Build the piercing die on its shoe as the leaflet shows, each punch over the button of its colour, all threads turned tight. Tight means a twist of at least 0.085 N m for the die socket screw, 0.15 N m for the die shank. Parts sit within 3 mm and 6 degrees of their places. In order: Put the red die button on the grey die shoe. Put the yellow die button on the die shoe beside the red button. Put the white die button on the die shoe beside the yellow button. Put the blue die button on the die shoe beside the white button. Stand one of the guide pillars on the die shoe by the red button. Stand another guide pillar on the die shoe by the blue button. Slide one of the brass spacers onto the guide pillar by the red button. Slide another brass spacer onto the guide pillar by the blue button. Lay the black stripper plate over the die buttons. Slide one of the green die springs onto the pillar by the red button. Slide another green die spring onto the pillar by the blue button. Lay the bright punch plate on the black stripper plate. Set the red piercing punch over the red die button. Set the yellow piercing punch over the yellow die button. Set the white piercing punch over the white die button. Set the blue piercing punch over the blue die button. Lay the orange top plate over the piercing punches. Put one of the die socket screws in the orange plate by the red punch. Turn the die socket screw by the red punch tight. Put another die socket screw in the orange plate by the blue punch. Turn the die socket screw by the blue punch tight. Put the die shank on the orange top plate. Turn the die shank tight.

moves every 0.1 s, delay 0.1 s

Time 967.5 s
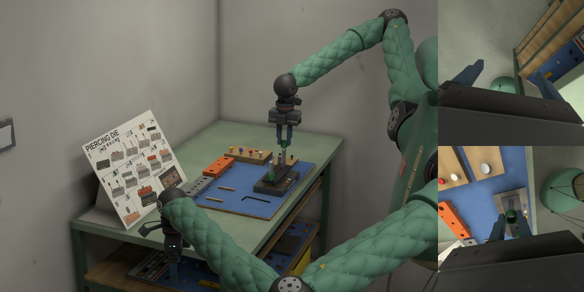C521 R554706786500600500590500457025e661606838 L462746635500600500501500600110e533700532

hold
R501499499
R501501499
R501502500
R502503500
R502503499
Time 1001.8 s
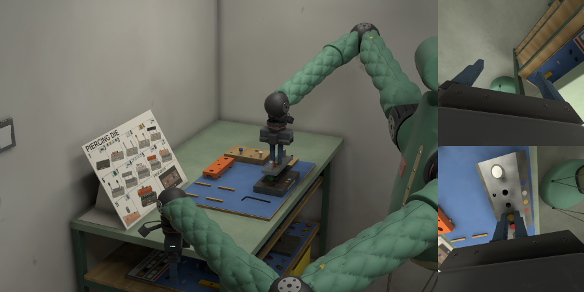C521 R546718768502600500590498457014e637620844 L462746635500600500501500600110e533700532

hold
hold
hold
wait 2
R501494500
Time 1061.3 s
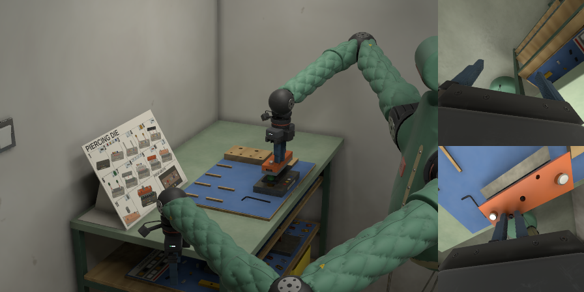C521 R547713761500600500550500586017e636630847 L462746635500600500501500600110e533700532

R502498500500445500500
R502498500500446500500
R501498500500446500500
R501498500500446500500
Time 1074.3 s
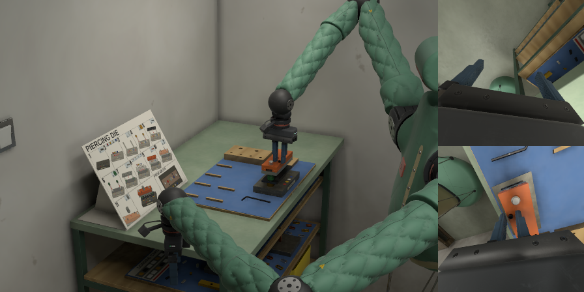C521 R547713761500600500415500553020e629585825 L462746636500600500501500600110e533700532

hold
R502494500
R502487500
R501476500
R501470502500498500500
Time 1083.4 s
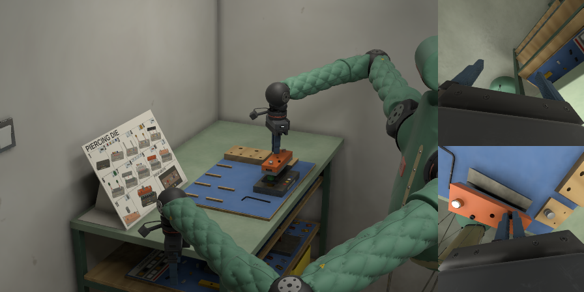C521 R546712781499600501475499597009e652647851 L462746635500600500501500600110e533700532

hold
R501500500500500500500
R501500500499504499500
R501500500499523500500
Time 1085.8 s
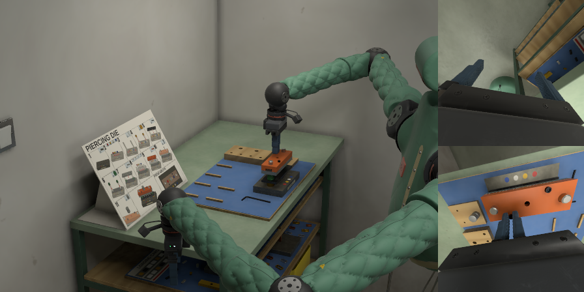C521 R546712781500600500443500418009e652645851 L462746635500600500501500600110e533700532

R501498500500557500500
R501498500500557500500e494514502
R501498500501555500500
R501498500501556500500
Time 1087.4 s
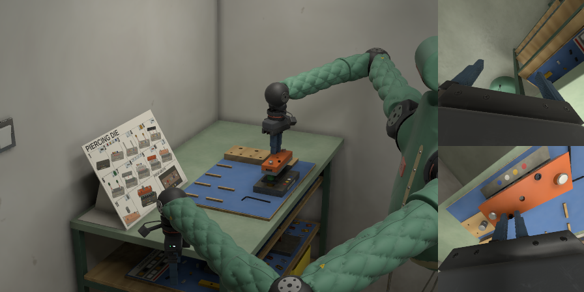C521 R546712781500600500450500414016e651646851 L462746635500600500501500600110e533700531

R502498500500446501500
R502498499501446500500
R501499499501446500500
R501499499500445500500
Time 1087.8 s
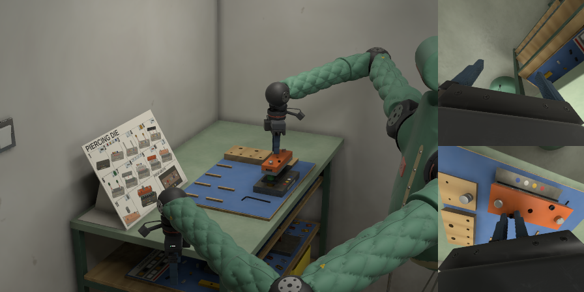C521 R546712781500600500526500403016e651645851 L462746635500600500501500600110e533700531

R501499500500445500500
R502498500500445500500
R502498499500445500500
R501498499501445500500
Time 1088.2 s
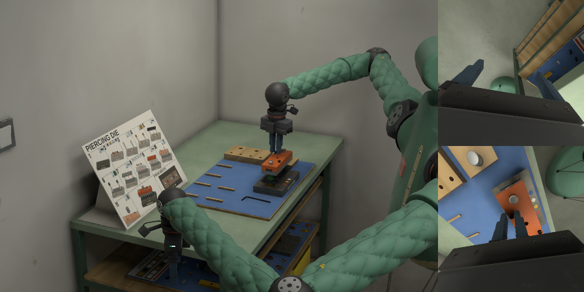C521 R546712782500600500588500453016e652645851 L462746635500600500501500600110e533700531

R501499499501446500500
R501499499500446500500
R501498499500445500500
R501498499500446500500
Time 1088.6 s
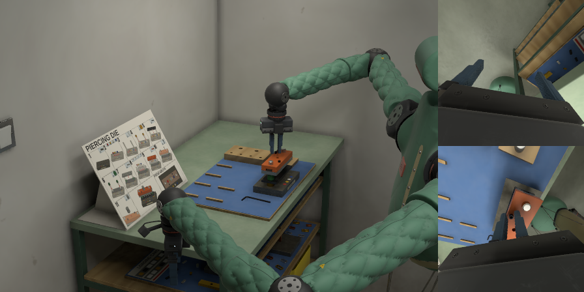C521 R546712782500600500598500521016e651646851 L462746635500600500501500600110e533700532

R502498499500446500500e495513502
R502498500500445500500
R501498500500446501500
R501499499500446500500
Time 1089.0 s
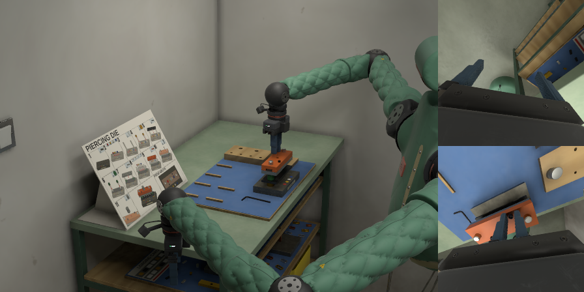C521 R546712782500600500544500590016e652647851 L462746636500600500501500600110e533700531

R501498499500445500500
R501498499500445500500
R501498500500451500500
R502499499500470500500
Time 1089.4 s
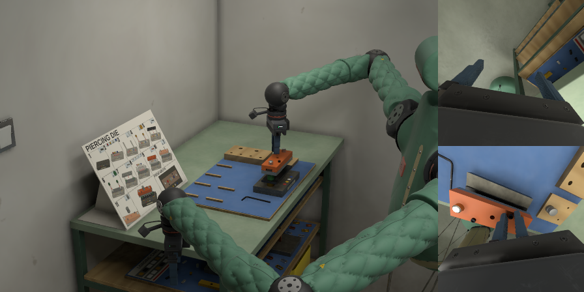C521 R546712782500600500468500595016e651647851 L462746635500600500501500600110e533700532

hold
R501498499
hold
R501498500500505501484
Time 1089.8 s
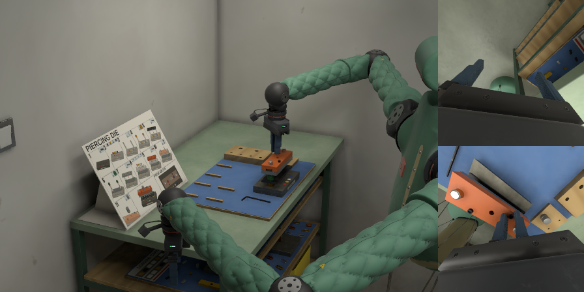C521 R546712781500600500460500591016e651647851 L462746635500600500501500600110e533700531

R502498500500524501500
R502498499500544500500
R501498499500553500500
R501498499500554500500
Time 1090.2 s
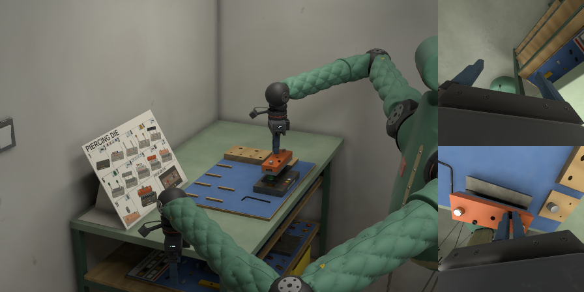C521 R546712782500600500511500599009e652646851 L462746635500600500501500600110e533700531

R501498499500556500500
R501498499500555500500
R501498499500554500500
R501498499500554500500
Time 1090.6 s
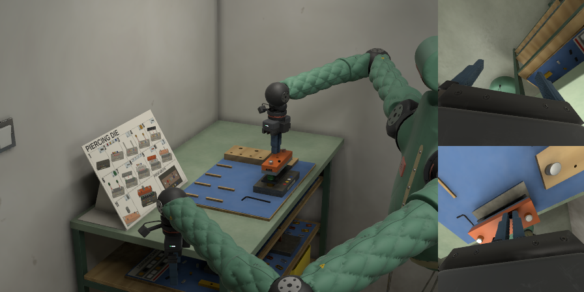C521 R546712782500600500580500560009e652646851 L462746636500600500501500600110e533700532

R501498499500554500500e494515502
R501498499500555500500
R501499499500554500500
R501498499500555500500
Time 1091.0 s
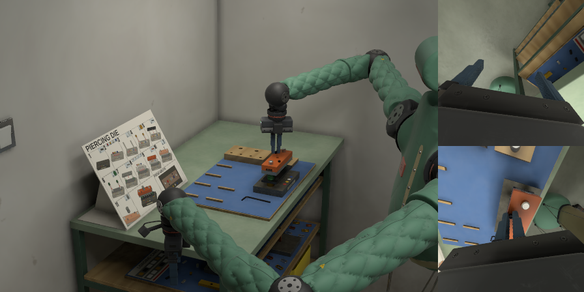C521 R546712782500600500599500484009e652647851 L462746636500600500501500600110e533700531

R501498499500555500500
R501498499500556500500
R501498499500555500500
R501498499500554500500
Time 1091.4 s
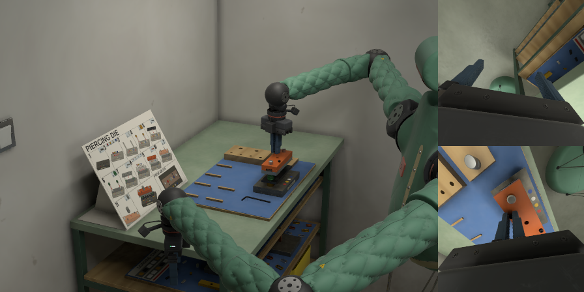C521 R546712782500600500556500417009e651646851 L462746635500600500501500600110e533700531

R501498499500554500500
R501498499500555500500
R501498499500555500500
R501498499500555501500
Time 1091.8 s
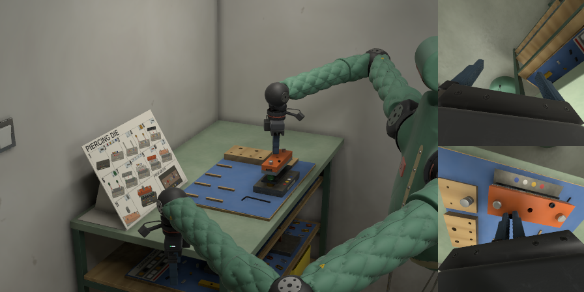C521 R546712782500600500480500402009e651646851 L462746636500600500501500600110e533700531

R501498499500555501500
R501498499500554500500
R501499499500555500500
R501498499500555500500
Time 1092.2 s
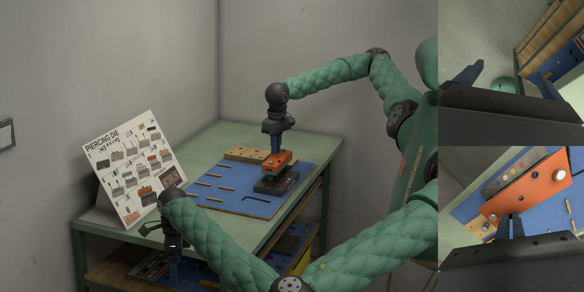C521 R546712782500600500415500447009e651645851 L462746635500600500501500600110e533700531

R501498499500554500500
R501498499500555500500
R501498499500554501500
R501498499500554501500
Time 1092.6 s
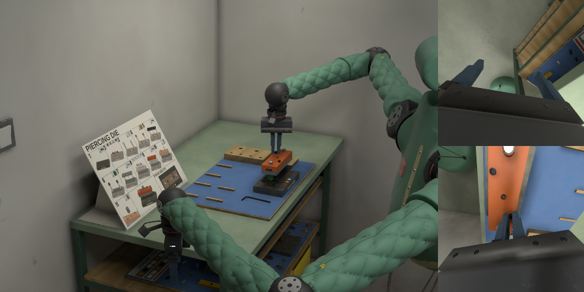C521 R546713782500600500403500525009e652644850 L462746636500600500501500600110e533700532

R501498499500530500510
R501498499500487500508
R501498499500457500500
R501499499500446500500e493516502
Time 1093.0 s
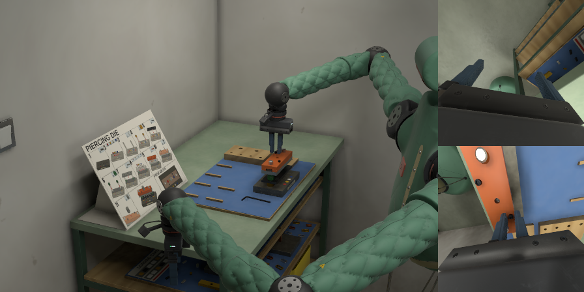C521 R546712781500600500403500523017e651644851 L462746635500600500501500600110e533700531

R501499499500444500500
R501498500500445501500
R502498500500446501500
R502498499500445500500
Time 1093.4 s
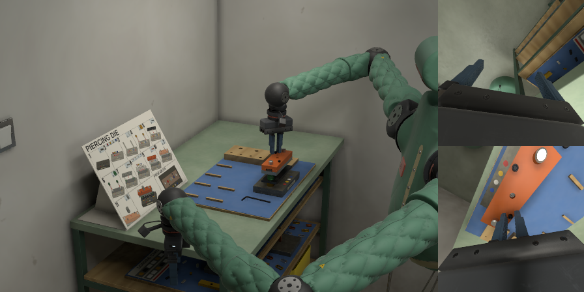C521 R546713782500600500417500444017e652644851 L462746636500600500501500600110e533700531

R501498499500446500500
R501499499500446500500
R501499499501445500500
R501498499501446500500
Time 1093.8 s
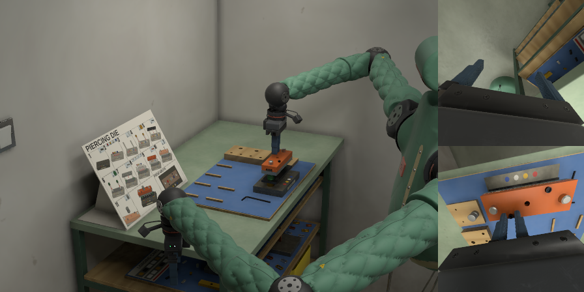C521 R546713781500600500483500402017e651645851 L462746635500600500501500600110e533700532

R502498500500446500500
R502498500500445500500
R501498499500445500500
R501499499500446500500
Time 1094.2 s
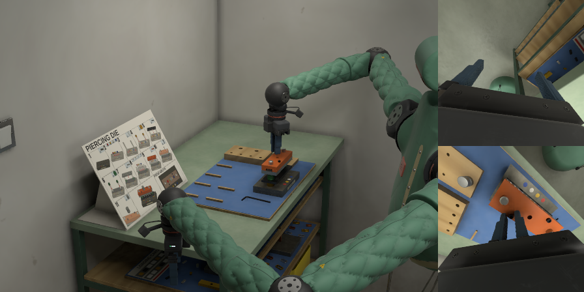C521 R546712781500600500559500419017e652645851 L462746635500600500501500600110e533700531

R501499499500446500500
R502498499501446500500
R502498499500445500500
R501498499500445500500e494514502
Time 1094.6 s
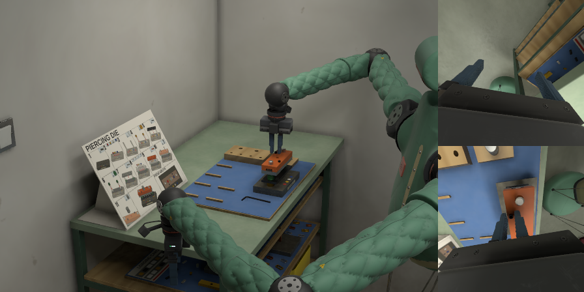C521 R546713781500600500599500486017e651646851 L462746636500600500501500600110e533700532

R501498500500446501500
R501498499500444501500
R501498499500445500500
R501499499500446500500
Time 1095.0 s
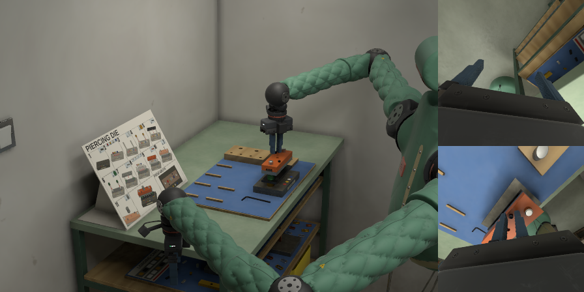C521 R546712781500600500578500562017e651646851 L462746635500600500501500600110e533700531

R501499500500446500500
R501498500501445500500
R501498499500446501500
R502498499500445500500
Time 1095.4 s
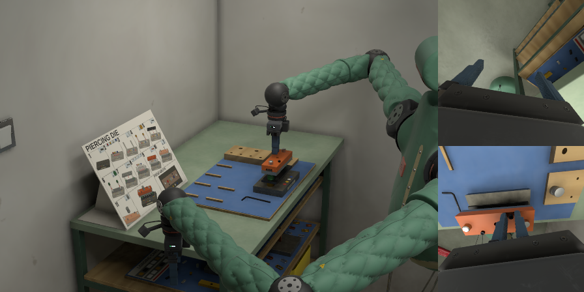C521 R546713781500600500511500599017e651647851 L462746636500600500501500600110e533700531

R502498499500447500500
R501499499500466500500
R501498500500487500500
hold
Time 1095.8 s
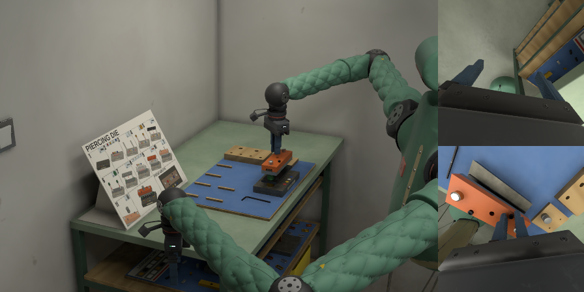C521 R546713782500600500460500592017e651647851 L462746635500600500501500600110e533700531

hold
R501499499500523501484
R501499499500545501500
R501498499500555500500
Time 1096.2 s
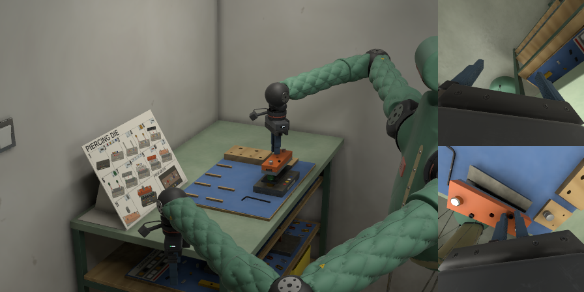C521 R546713782500600500491500600009e652646851 L462746635500600500501500600110e533700531

R501498499500554500500
R501498499500555500500e494513502
R501498499500555500500
R501498499500554500500
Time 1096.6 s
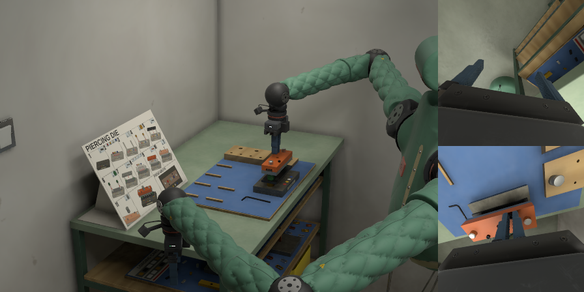C521 R546713782500600500566500575009e652647851 L462746636500600500501500600110e533700532

R501498499500554500500
R501498499500555500500
R501498499500555500500
R501498499500555500500
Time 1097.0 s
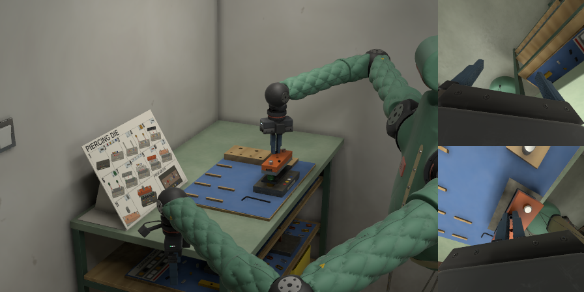C521 R546713782500600500600500506009e651646851 L462746635500600500501500600110e533700531

R501498499500555500500
R501498499500555500500
R501498499500555500500
R501498499500555500500
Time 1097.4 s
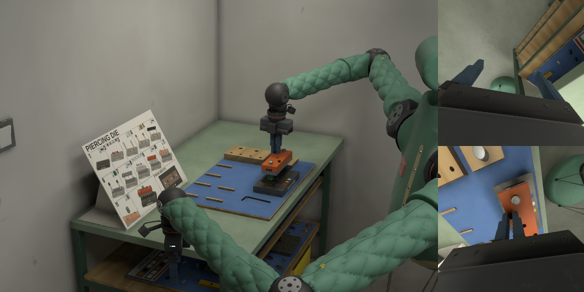C521 R546713782500600500573500431009e651646851 L462746635500600500501500600110e533700532

R501498499500554500500
R501498499500554500500
R501498499500555501500
R501498499500554501500
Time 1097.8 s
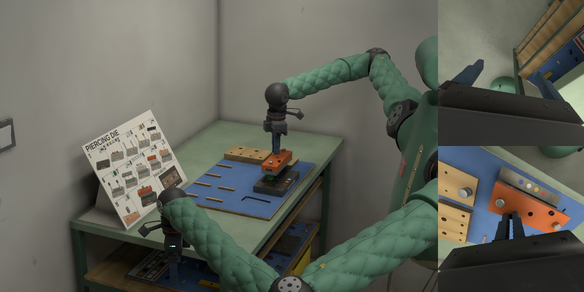C521 R546713782500600500511500401009e651645851 L462746635500600500501500600110e533700532

R501498499500555500500e495512502
R501498499500554500500
R501498499500555500500
R501498499500554500500
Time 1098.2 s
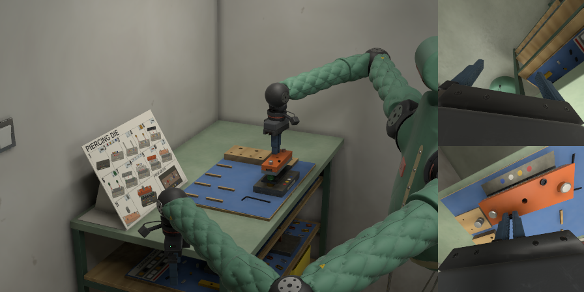C521 R546713782500600500436500423009e651645851 L462746635500600500501500600110e533700531

R501498499500555500500
R501498499500555500500
R501498499500554501500
R501498499500555501500
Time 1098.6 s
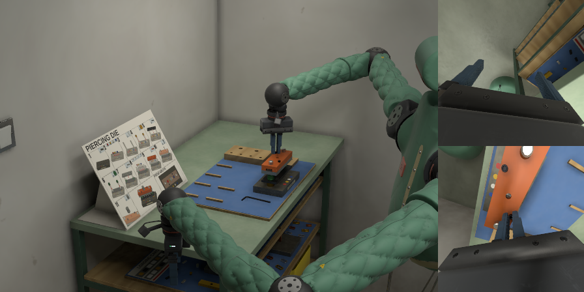C521 R546713781500600500400500504009e652644851 L462746636500600500501500600110e533700531

R501498500500554500500
R501498500500535500510
R501498499500493500508
R501498499501459500500
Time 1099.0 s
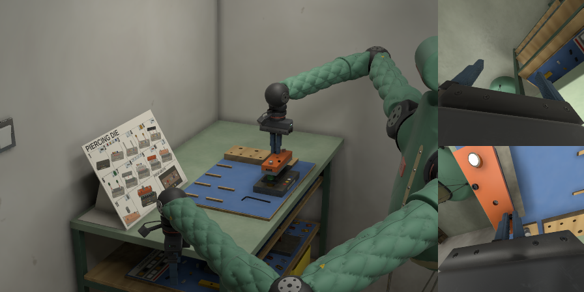C521 R546713781500600500409500543017e651644850 L462746635500600500501500600110e533700531

R501498500501446500500
R502499500500446500500
R502499499500445500500e495514502
R502498499500446500500
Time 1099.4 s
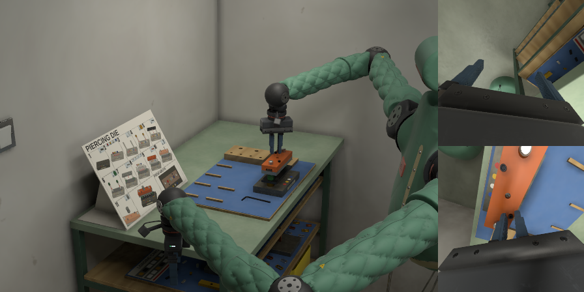C521 R546713782500600500406500465017e652645851 L462746636500600500501500600110e533700532

R501498499500446500500
R501499499500446500500
R501499499500445500500
R501498499500446500500
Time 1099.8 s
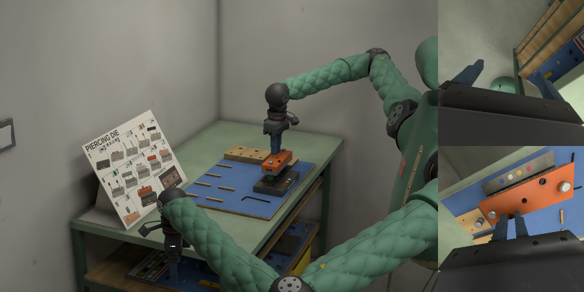C521 R546713781500600500460500408017e652645851 L462746635500600500501500600110e533700532

R501498500500445500500
R501498500500446500500
R502498499501446500500
R502498499501444500500
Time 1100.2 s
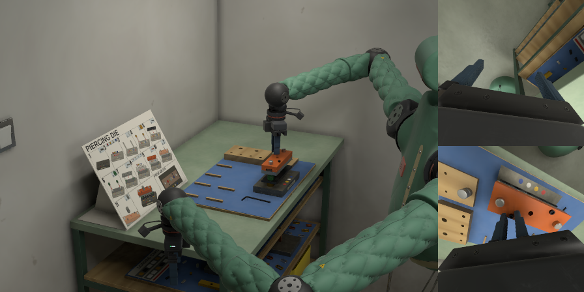C521 R546713782500600500538500408017e651646851 L462746635500600500501500600110e533700532

R501498499500445500500
R501498499500445500500
R501499499500446500500
R501499499500445500500
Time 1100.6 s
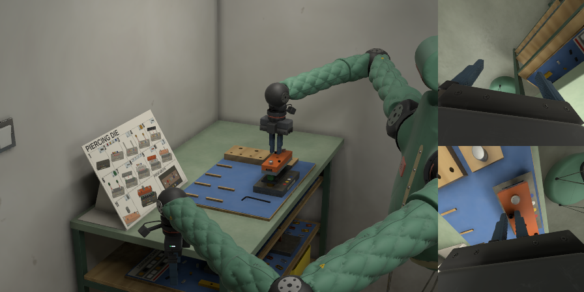C521 R546713781500600500593500464017e651646851 L462746635500600500501500600110e533700532

R501498500500445500500
R501498500500445500500
R502498499500445501500
R502498499500445501500
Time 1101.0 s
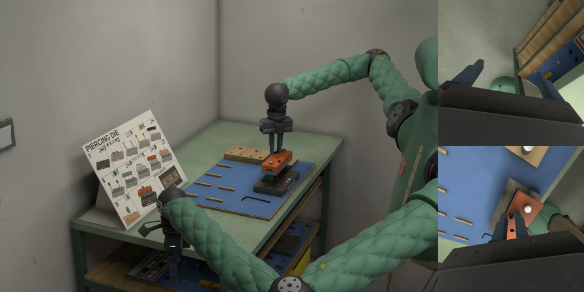C521 R546713782500600500590500543017e652646851 L462746636500600500501500600110e533700531

R501498499500446500500
R501498499500445500500
R501499499500445500500e494515502
R501498500500446500500
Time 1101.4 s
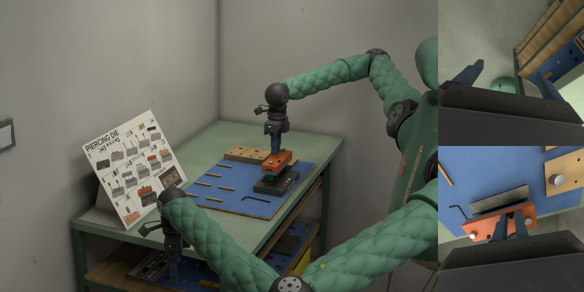C521 R546713781500600500531500595017e652647851 L462746636500600500501500600110e533700532

R501498499500446500500
R501498499500446501500
R502498499500463501500
R502498500501484500500
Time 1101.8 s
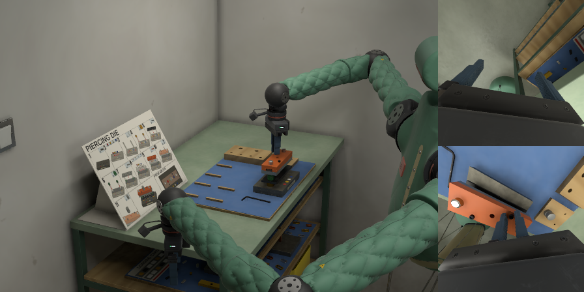C521 R546713781500600500463500593017e652647851 L462746635500600500501500600110e533700531

hold
hold
R501499499500523500484
R501499499500545500500
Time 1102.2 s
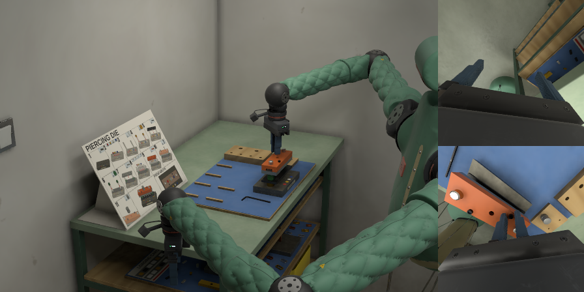C521 R546713781500600500472500596017e651647851 L462746636500600500501500600110e533700532

R501498499500554501500
R501498499500554501500
R501498499500555500500
R501498499500554500500
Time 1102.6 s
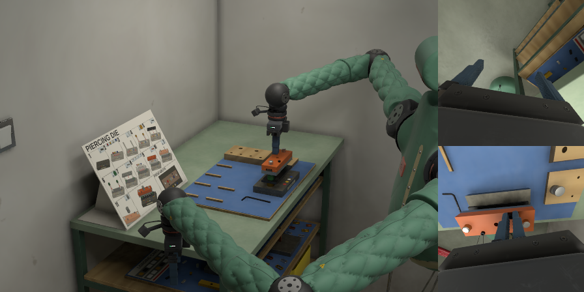C521 R546713782500600500549500587009e651647851 L462746635500600500501500600110e533700531

R501498499500555500500
R501498499500554500500
R501498499500555500500
R501498499500555500500
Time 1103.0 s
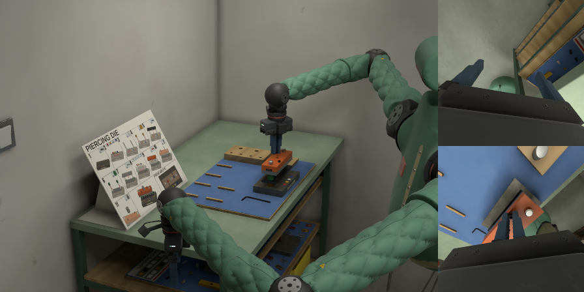C521 R546713782500600500597500525009e651646851 L462746635500600500501500600110e533700531

R501498499500554500500
R501498499500555500500
R501498499500555500500
R501498499500556500500e493513501
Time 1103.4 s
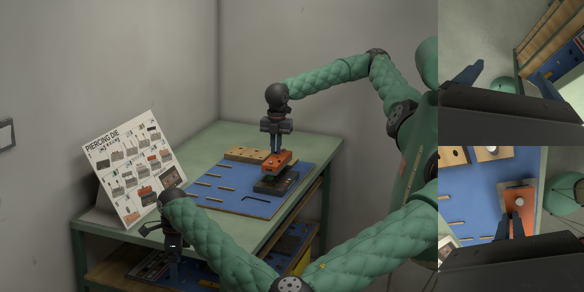C521 R546713782500600500585500447009e651645851 L462746636500600500501500600110e533700531

R501498499500554500500
R501498499500554500500
R501498499500554500500
R501498499500554500500
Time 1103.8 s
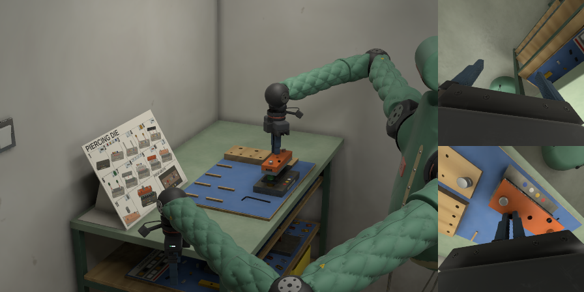C521 R546713782500600500522500402009e651646851 L462746635500600500501500600110e533700531

R501498499500555500500
R501498499500555500500
R501498499501556500500
R501498499501555500500
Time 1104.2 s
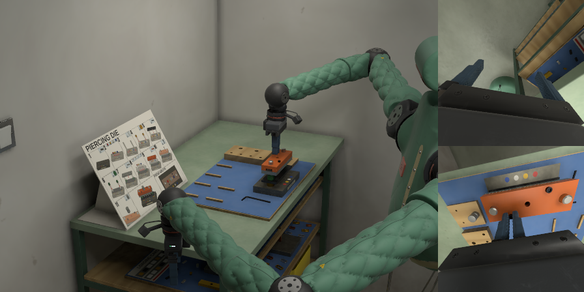C521 R546713781500600500452500412009e651645851 L462746635500600500501500600110e533700531

R501498499500554501500
R501498499500554501500
R501498499500555501500
R501498500500554500500
